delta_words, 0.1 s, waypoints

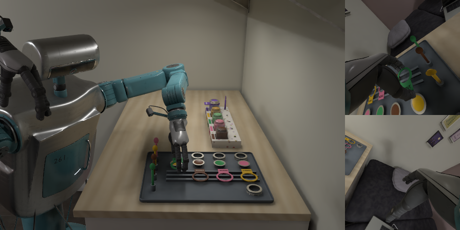R -292 206 591, 0 100 0, 88 0 -48, 96, tips 15 -12 123, 21 106 124, 4 106 125. L 17 515 921, 1 100 -1, -25 2 97, 71, tips 15 -4 124, 24 -90 125, 7 -90 125. Base. Camera 566, 0 36 93, 100 0 0

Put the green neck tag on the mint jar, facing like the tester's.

R right 0 L right 33 up 26 away 74 ccw 17 close 15t500495500i500501500m500504500 B500500500
